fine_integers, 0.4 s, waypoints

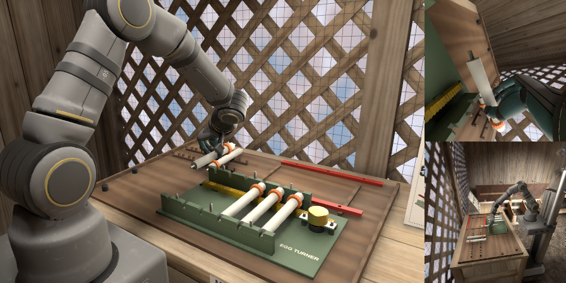R 536 78 967, 48 6 -88, -1 100 6, 17, tips 13 24 104, 18 54 105, 3 54 105. Base. Camera -118 -438 1300, 74 59 -34, 61 -79 -4
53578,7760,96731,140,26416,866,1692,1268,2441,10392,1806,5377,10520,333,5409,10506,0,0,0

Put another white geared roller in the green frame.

45716,-1338,97094,-155,26475,93,220,1365,3481,10069,1726,4653,10314,345,5095,10393,-3,5,0
